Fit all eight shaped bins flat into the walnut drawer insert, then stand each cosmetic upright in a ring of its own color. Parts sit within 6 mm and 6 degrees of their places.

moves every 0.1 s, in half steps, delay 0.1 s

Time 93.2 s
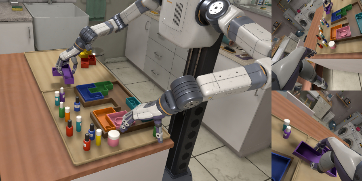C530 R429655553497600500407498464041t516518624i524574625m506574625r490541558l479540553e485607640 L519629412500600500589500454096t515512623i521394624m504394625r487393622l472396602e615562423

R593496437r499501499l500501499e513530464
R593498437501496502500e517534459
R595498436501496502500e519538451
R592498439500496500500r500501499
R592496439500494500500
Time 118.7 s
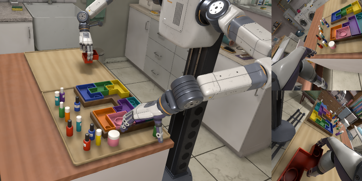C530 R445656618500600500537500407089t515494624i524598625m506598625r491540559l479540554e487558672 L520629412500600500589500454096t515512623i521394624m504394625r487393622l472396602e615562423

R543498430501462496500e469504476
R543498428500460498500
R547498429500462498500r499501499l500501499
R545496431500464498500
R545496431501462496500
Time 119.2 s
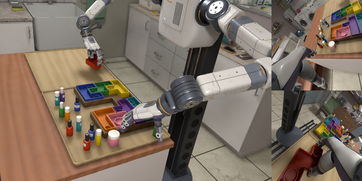C530 R457655599502600501567500426089t515494624i524598625m506598625r490541557l479541552e480560665 L519629412500600500589500454096t515512623i521394624m504394625r487393622l472396602e615562423

R545496431501462496500r500502499l500501499
R545496429501462496500
R545498431500462498500e455514441
R545498431502462499500e454508437
R545496431502462499500
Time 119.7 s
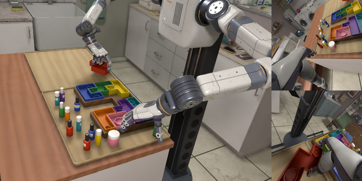C530 R469654581503600503589499455089t515494624i524598625m506598625r490543556l478542551e469564653 L519629412500600500589500454096t515512623i521394624m504394625r487393622l472396602e615562423

R545496431502462499500
R545496431500462498500
R545496429500462498500
R545498431502462499500
R545498431502462500500
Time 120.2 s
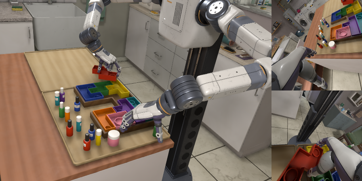C530 R481654562503600506599498489089t515494624i524598625m506598625r490543556l478542551e458568632 L519629412500600500589500454096t515512623i521394624m504394625r487393622l472396602e615562423

R546496431502464500500
R545496431502464499500
R545498431502462499500
R544498433502462500500e501506391
R543500437502464500500
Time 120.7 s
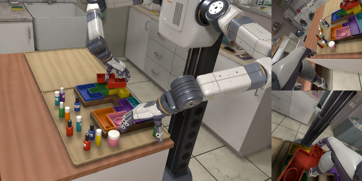C530 R493653543501600509597497524089t515494624i524598625m506598625r490543556l478542551e454573604 L519629412500600500589500454096t515512623i521394624m504394625r487393622l472396602e615562423

R541502438502468500500
R534508449500474500500
R524510463500480500500
R513508481500488500500
hold
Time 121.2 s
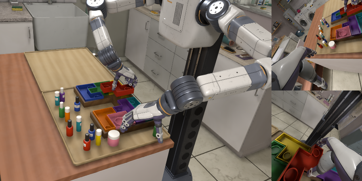C530 R502655530498599510588497548089t515494624i524598625m506598625r490543556l478542551e458576580 L519629412500600500589500454096t515512623i521394624m504394625r487393622l472396602e615562423

R500500502
hold
hold
R502506500
R503510503500502502500
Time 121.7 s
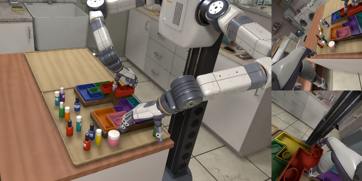C530 R502655530498599510588497548089t515494624i524598625m506598625r490543556l478542551e459576579 L519629412500600500589500454096t515512623i521394624m504394625r487393622l472396602e615562423

R501510502t502532502
R500508502
R500508500
R500508500
R500508498
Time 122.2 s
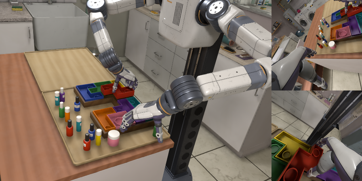C530 R502658530497599510588498548089t515493624i524597625m506598625r490543556l478542551e459577579 L519629412500600500589500454096t515512623i521394624m504394625r487393622l472396602e615562423

R501508496
R501508496
R502508499
R502506500
R500504502
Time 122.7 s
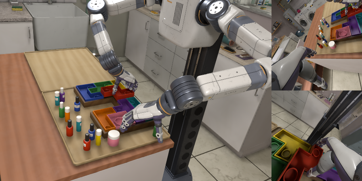C530 R503660530497599510588498547089t515493624i524597625m506598625r490543556l478542551e460579578 L519629412500600500589500454096t515512623i521394624m504394625r487393622l472396602e615562423

R498502501
R496504499
R498504500
R500504500
R499506504488500499500
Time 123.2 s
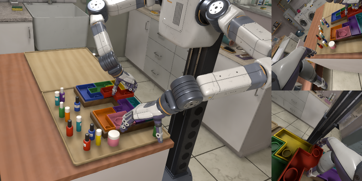C530 R502661530497599510588498548089t515493624i524597625m506598625r490543556l478542551e460579578 L519629412500600500589500454096t515512623i521394624m504394625r487393622l472396602e615562423

R500510508480500497500
R500512508484500498500
R499514504
R500514500
R500512498
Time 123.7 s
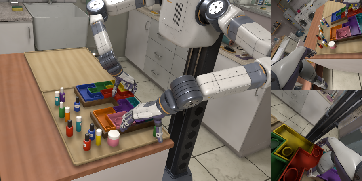C530 R502664531499600499588501548089t515493624i524597625m506598625r490543556l478542551e459581584 L519629412500600500589500454096t515512623i521394624m504394625r487393622l472396602e615562423

hold
R500502500
hold
hold
R500498500t501524503i499487502m499489500
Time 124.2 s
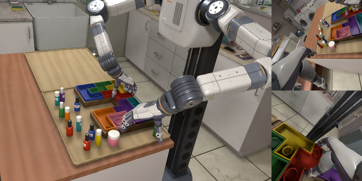C530 R502666531499600500588501548089t515493624i524597625m506598625r490543556l478542551e459582584 L519629412500600500589500454096t515512623i521394624m504394625r487393622l472396602e615562423

R500496500t500508502i500496501m500496500
R500494500t500499500i500501500m500501500
R500492500t500497499i500503500m500503500
R500478500t500496499i500503500m500505500
R500468500i500508499m500509500r500498504l501498502
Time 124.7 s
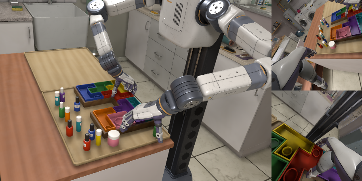C530 R502664531499600500588501548094t515491624i524600625m506600625r490543556l478542551e459581584 L519629412500600500589500454096t515512623i521394624m504394625r487393622l472396602e615562423

R500476500i500506499m500506500r500499504l501497504
Rr500498507l500499504
Rr500500504l500499503
Rr500500504
R500498500t500505501i500495501m500494500r500499504l501499505
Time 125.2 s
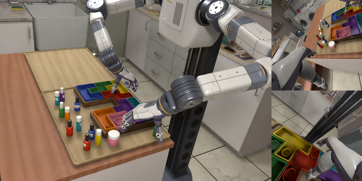C530 R502660531499600500588501548096t515487623i524606624m506607625r490541562l478540555e458579585 L519629412500600500589500454096t515512623i521394624m504394625r487393622l472396602e615562423

R500476500t500512501i500488501m500488500
R497456497500502500500t500512501i500488501m500488500
R474454487500514500500t500512501m500488500l500500501
R449466473500528498500i500492499m500488500
R437482465500536498500i500490499m500488500
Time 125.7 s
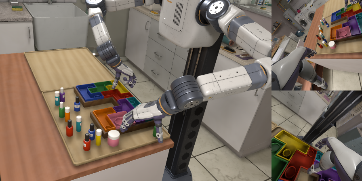C530 R500653530498600500590502544078t515500625i524593626m506594625r490540566l479539560e456575586 L520629412500600500589500454096t515512623i521394624m504394625r487393622l472396602e615562423

R431492464500538500500t500503499i500490500m500488500
R431498464500538500500t500508499i500488500m500488500
R433498464500538500500t500509499i500488500m500488500
R435500465500538500500t500509500i500488500m500488500
R433500464500538502500t500511500m500495500
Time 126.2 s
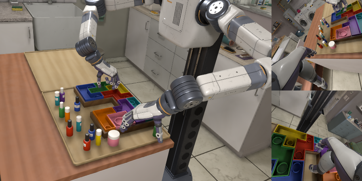C530 R480650519500600501600500507047t515512624i524574625m506573625r490540566l479539560e456574589 L519629412500600500589500454096t515512623i521394624m504394625r487393622l472396602e615562423

R433500462498538501500t500511500i500495500m500495500
R431500462498538500500t500511500i500496500m500498500
R435500465500536500500t500502499m500497499
R437500465500536502500t501510498i499493499m500494498r500501498l500501498
R439502466500536502500t500503499i500498499m500498499r499500500l500500499
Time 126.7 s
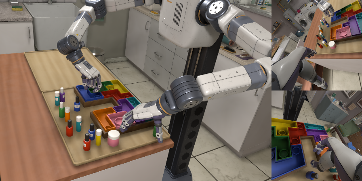C530 R462650509500600501596500472028t515524624i524566626m506566625r490540566l479539560e456575586 L519629412500600500589500454096t515512623i521394624m504394625r487393622l472396602e615562423

R442506469500534500500t501513497i499494498m500495498r500500498l500500498
R453510475500526500500t499499501i500503500m500503501r500500501l500500501
R464514480498520501500t500503500i500499500m500499500r501500500l501500500
R480510489t499495502i501504501m500504502r500500501l500500501
R495504497500504502500
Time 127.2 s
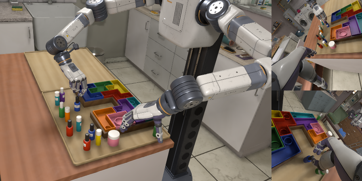C530 R449653502500600500586500449018t515531623i523563624m506564624r490540565l479539559e458577581 L519629412500600500589500454096t515512623i521394624m504394625r487393622l472396602e615562423

R500500500i500503501l500500501
R500500502500500500500
Rt500499500
R500502500
R502514500
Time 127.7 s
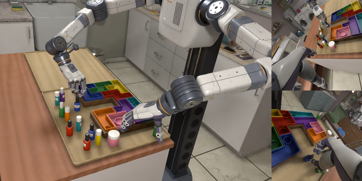C530 R449653502500600500586500448024t515528624i524566626m506566625r490540566l479539560e458577580 L519629412500600500589500454096t515512623i521394624m504394625r487393622l472396602e615562423

R504526499500498498500
R502532499
R500530500
R500518500
R500506500
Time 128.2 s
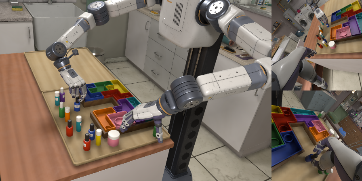C530 R450659502501600500586499449024t515527624i524566626m506566625r490540566l479539560e461581578 L519629412500600500589500454096t515512623i521394624m504394625r487393622l472396602e615562423

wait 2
Rt500505500i500494500m500495500
hold
Ri500494500m500495500
Rt500504500i500494500m500494500
Rt500504500i500494500m500495500
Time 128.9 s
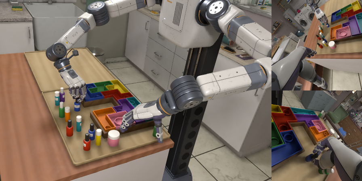C530 R450660502501600500586500449014t515532624i524561626m506561625r490540566l479539560e461581577 L519629412500600500589500454096t515512623i521394624m504394625r487393622l472396602e615562423

Ri500494500m500494500
Rt500502499i500498499m500498499
Rt501508497i499497498m500497497r500500499l500500499
Rt501514495i499495497m500495496r500500497l501500497
Rt502515495i498494498m500494497
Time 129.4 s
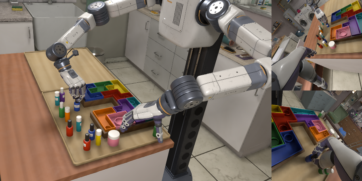C530 R450660502501600500586500449010t515533624i524557626m506558626r490540566l479539560e461581577 L519629412500600500589500454096t515512623i521394624m504394625r487393622l472396602e615562423

R500488500t501513496i498493498r500500497
R500466500r500500497l501500497
R501442504m499493497
R501422513r500500497
R505426538499500498500r500500497l500500498
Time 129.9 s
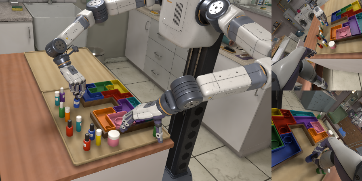C530 R450653502500600500586500449008t515534624i523557626m507558625r490540561l479539555e459578580 L519629412500600500589500454096t515512623i521394624m504394625r487393622l472396602e615562423

R511452571497500495500e476468593
R514478597496500493500e482482609
R514492605496500491500r500501498l500501498e494494610
R516500605496500491500e502498604
R517502603496500493500
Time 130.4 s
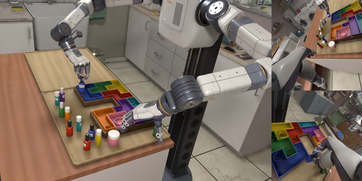C530 R453642521504600497586495449008t515534624i523557626m506557625r491540558l479540553e453571604 L519629412500600500589500454096t515512623i521394624m504394625r487393622l472396602e615562423

R514508597498500493500r499501499l500501499
R513516588498500493500
R512528567498500493500
R507540537r500502499l500501500
R501536513
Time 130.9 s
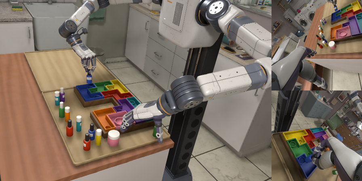C530 R457645546510599494585488449008t515534624i523557626m506557625r490541556l478541551e457571627 L519629412500600500589501454096t515512623i521394624m504394625r487393622l472396602e615562423

R500520502
hold
hold
R500498500
hold
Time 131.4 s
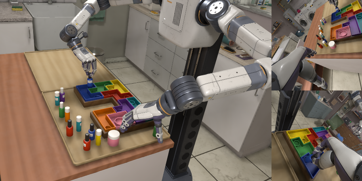C530 R457650547511599494585488449008t515534624i523557626m506557625r490543556l478542551e458573627 L519629412500600500589500454096t515512623i521394624m504394625r487393622l472396602e615562423

hold
R499498498
hold
hold
hold
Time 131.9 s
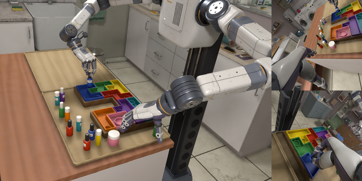C530 R457650547511599494585488449008t515534624i523557626m506557625r490543556l478542551e458573627 L519629412500600500589500454096t515512623i521394624m504394625r487393622l472396602e615562423

R500506500500500498500
R500512500501498496500
R502514500501498494500
R502512500501500494500
R502510500
R500506502
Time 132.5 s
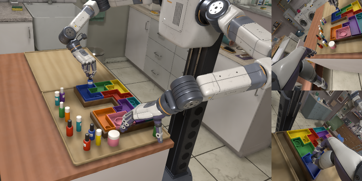C530 R457652547514599495585485450008t515534624i523557626m506557625r490543556l478542551e458575625 L519629412500600500589500454096t515512623i521394624m504394625r487393622l472396602e615562423

R498506501
R500506500501500502500
R507510496507500512500
R515514491512500519500
R512512493509500515500
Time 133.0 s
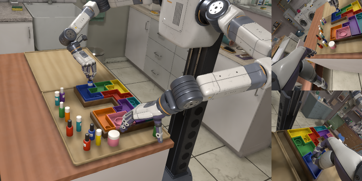C530 R457655547511599497586489449008t515534624i523557626m506557625r490543556l478542551e458575625 L519629412500600500589500454096t515512623i521394624m504394625r487393622l472396602e615562423

R505508497
hold
hold
hold
hold
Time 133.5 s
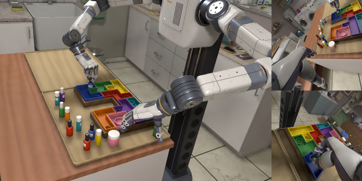C530 R459657546505600501586497449007t515535624i523556625m506557625r490543556l478542551e457574624 L519629412500600500589500454096t515512623i521394624m504394625r487393622l472396602e615562423

hold
hold
hold
Rt499512496m500494498
hold
R502500500
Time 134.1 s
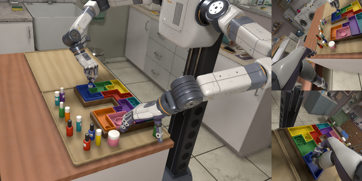C530 R459657546505600501586497449007t515534624i523556625m506557625r490543556l478542551e457574624 L519629412500600500589500454096t515512623i521394624m504394625r487393622l472396602e615562423

hold
R500502500
Rt500506499i500497499m500497499
R500498500t501500500i500501500m500499500
Rt500498500i500502500m500502500
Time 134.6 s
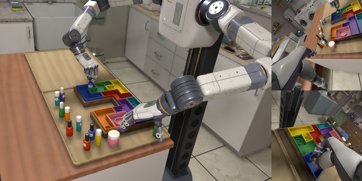C530 R459657546505600501586497449008t515534624i523556625m506558626r490543556l478542551e457574624 L519629412500600500589500454096t515512623i521394624m504394625r487393622l472396602e615562423

R500496500t500496500i500504500m500504500
R500482500t500491500i500512500m500511500r500499502l500499501
R500462500t500491500i500512500m500510500r500498506l500500503
R488448489500504500500t500496500i500508500m500506500r500499504l500499504
R469444467500512502500i500502500r500497504l501497504
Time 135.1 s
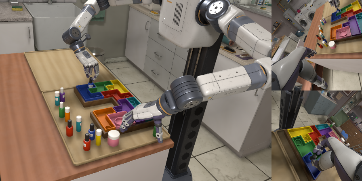C530 R459652546504600501586497449026t515526624i524566626m506567626r490542558l478541552e457572625 L519629412500600500589500454096t515512623i521394624m504394625r487393622l472396602e615562423

R450456444500522502500r500499505l501498505
R436476428500530502500
R430492420500532502500
R428498420501532502500r500500502l500500502
R429502422501530504500r500500501
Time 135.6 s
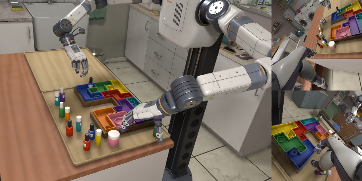C530 R445643531503600500573498432028t515526624i524568626m506569626r490540565l479539558e454570615 L519629412500600500589500454096t515512623i521394624m504394625r487393622l472396602e615562423

R431504424499530504500
R435510430499530504500
R442524436499526504500
R458538454501518502500
R481550479501510502500
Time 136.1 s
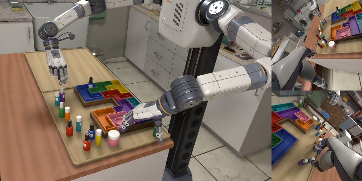C530 R427645512501600500553499415028t515526624i524568626m506569626r490540566l478539560e454573594 L519629412500600500589500454096t515512623i521394624m504394625r487393622l472396602e615562423

R495542495
R500520502
R500504502
hold
hold
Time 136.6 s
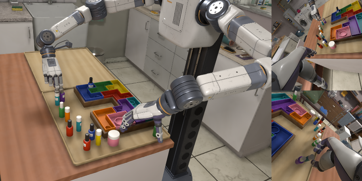C530 R425653509500600500549500413028t515526624i524568626m506568626r490540566l478539560e457577588 L519629412500600500589500454096t515512623i521394624m504394625r487393622l472396602e615562423

R500514498
R500526500
R502532500
R500530500
R500518498
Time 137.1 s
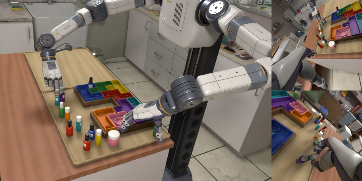C530 R425658509500600500549500413028t515526624i524568626m506568626r490540566l478539560e458580586 L519629412500600500589500454096t515512623i521394624m504394625r487393622l472396602e615562423

R500506500
hold
hold
Rt500504500i500495500m500494500
hold
Ri500494500m500494500
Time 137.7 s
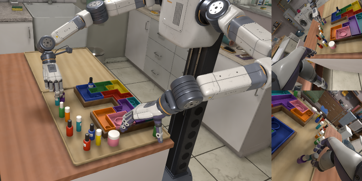C530 R425660509500600500549500413026t515526624i524568626m506568626r490540566l478539560e459581585 L519629412500600500589500454096t515512623i521394624m504394625r487393622l472396602e615562423

Rt500504500i500494499m500494499
Ri500494500m500494500
Rt500501500i500495500m500494500
Rt500503499i500499499m500499499
Rt501509498i499498499m500498498r500501498l501500498
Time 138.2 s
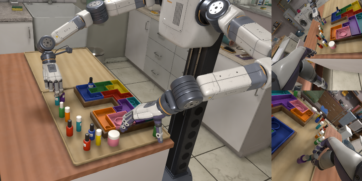C530 R425660509500600500549500413015t515529625i524560626m506559626r490540566l478539560e459581585 L519629412500600500589500454096t515512623i521394624m504394625r487393622l472396602e615562423

R500502500t501516496i499496498m500496497r500500497
Rt501515496i499494498l501500497
R502488500t501514496i499492498m500493497r500500497l501500497
R502466500i499491497m500492497r500500497
R498438500r500500497l500500498
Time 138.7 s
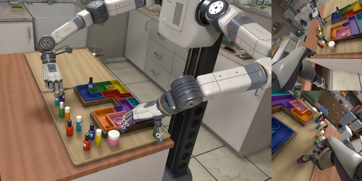C530 R425659509500600500549500413013t515532624i524561625m506559625r490540563l479539557e458581586 L519629412500600500589500454096t515512623i521394624m504394625r487393622l472396602e615562423

R500412500r500500497l500500498
R506400501
R518400503498498500500i498493498r500501497l500501498e481438543
R542418507499496498500
R573448513497494497500
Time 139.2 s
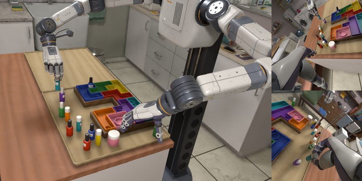C530 R427637509500600500549500413013t515531624i524560625m506559625r491540559l479539554e453568595 L519629412500600500589500454096t515512623i521394624m504394625r487393622l472396602e615562423

R597474517497492497500r499501499l500501498
R605490519495492497500
R609498520495490495500
R609500520497490495500t502514496r500501499l500501499
R607500517497490495500
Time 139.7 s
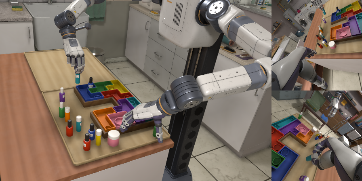C530 R451629514502600496555496417013t515531624i524560626m506559625r490541557l478541551e452562610 L519629412500600500589500454096t515512623i521394624m504394625r487393622l472396602e615562423

R605502517497490497500
R605500517495490497500
R607500517495490495500
R605500517497490495500
R607500517497492495500
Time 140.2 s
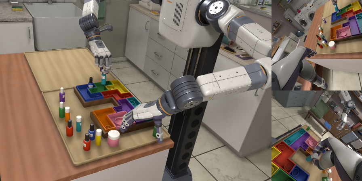C530 R480629518506600493562491422013t516531624i524560626m506559625r490542556l478542551e453561616 L519629412500600500589500454096t515512623i521394624m504394625r487393622l472396602e615562423

R601502516497492495500e498494493
R599510517497490497500e496494483
R585524514497492497500
R565542511497494497500
R540556506
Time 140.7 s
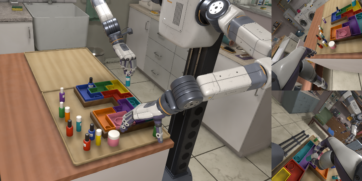C530 R507632523509599491568487428013t516531624i524560626m506559625r490542556l478542551e452561613 L520629412500600500589500454096t515512623i521394624m504394625r487393622l472396602e615562423

R517566504
R504566501500500498500
R500562500
R498542500
R500520500e500504494
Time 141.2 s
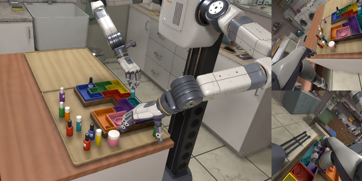C530 R512648523511599490569486429013t516531624i524560626m506559625r490542556l478542551e454571610 L519629412500600500589500454096t515512623i521394624m504394625r487393622l472396602e615562423

Re499498496
hold
hold
R498508500502500500500
R499516498504500499500
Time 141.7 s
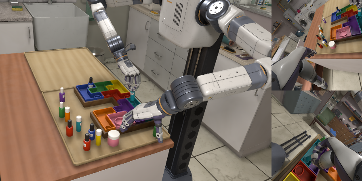C530 R512651523511599490569486429013t516531624i524560626m506559625r490542556l478542551e454572609 L519629412500600500589500454096t515512623i521394624m504394625r487393622l472396602e615562423

R499516498
R498512500502498500500
R506514493512498511500
R514516487520500520500
R512512486514500516500e502508459
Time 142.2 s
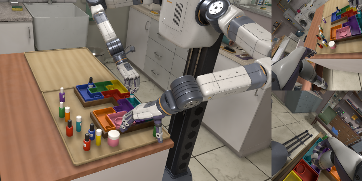C530 R512655523508600496570491429013t516531624i524560626m506559625r490542556l478542551e454573604 L519629412500600500589500454096t515512623i521394624m504394625r487393622l472396602e615562423

R503506495e505518495
R500504502
hold
hold
hold
